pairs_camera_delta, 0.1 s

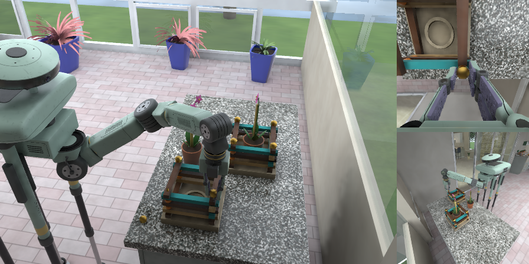R 48 185 1095, 0 80 59, 98 11 -16, 24. Base. Camera 967, 0 -81 -59

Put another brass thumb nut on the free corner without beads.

position x=+0 y=+4 z=+3 grip=-23 | base forward=+0 left=+0 turn_left=+0.0
